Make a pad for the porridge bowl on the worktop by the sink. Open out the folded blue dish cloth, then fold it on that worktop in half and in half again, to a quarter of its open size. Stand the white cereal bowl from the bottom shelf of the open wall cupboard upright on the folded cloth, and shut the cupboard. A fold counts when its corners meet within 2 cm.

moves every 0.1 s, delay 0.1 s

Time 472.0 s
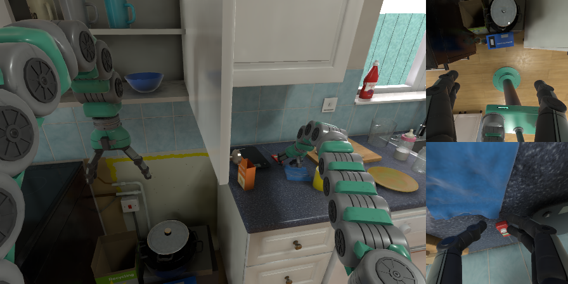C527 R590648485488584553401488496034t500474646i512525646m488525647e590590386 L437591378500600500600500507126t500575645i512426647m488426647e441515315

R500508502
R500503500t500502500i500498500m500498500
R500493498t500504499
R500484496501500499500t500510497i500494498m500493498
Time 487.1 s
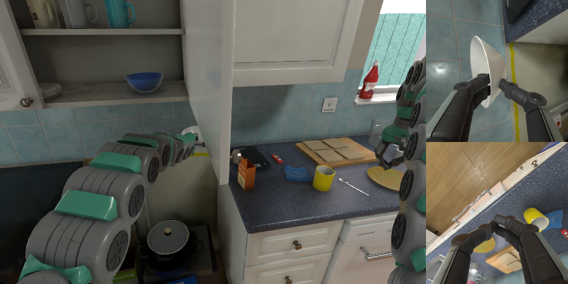C527 R644601408507599512410502543000t500494644i512503646m488503646e606538346 L479620482512541590492591460000t500510644i512495646m488495646e463564362

L523500511500503500500
L523501512500502500500
R500500500 L523501513501502501500
L527501515500503500500
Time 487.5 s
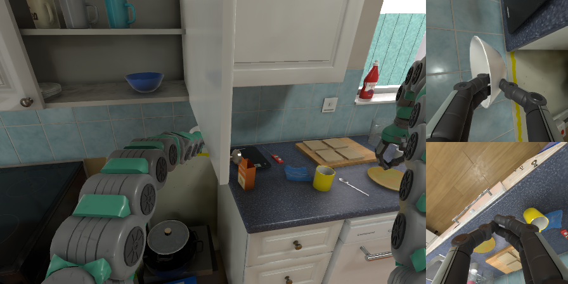C527 R644601408507599512410502543000t500494644i512503646m488503646e606538346 L489621487516542590490591460000t500510644i512495646m488495646e466568366

R500500499 L532499519500504500500
L539499518501505500500
L541499516501505500500
L544494511502505500500
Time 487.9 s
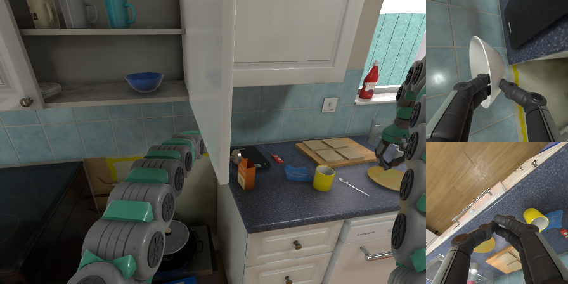C527 R644601408507599512410502544000t500494644i512503646m488503646e606538346 L503621494521542588488591459000t500510644i512495646m488494646e474576371

L545493508502504500500
L544490504502504500500e527518504
L544489501502505499500e526517503
L543492497502505499500e523513500
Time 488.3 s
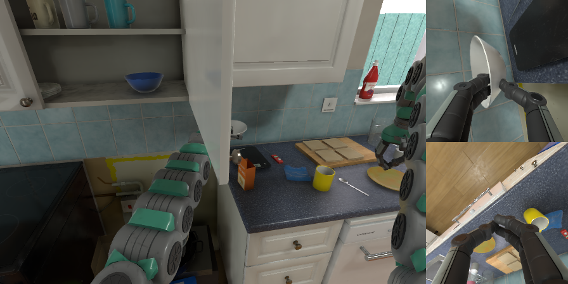C527 R643601408507599512410502543000t500494644i512503646m488503646e606538346 L521618497526542587485591461000t500510644i512495646m488495646e485584375

L543489493503505499500
R501500500 L544493489502505500500
L542493488502505499500
L546497484501506499500
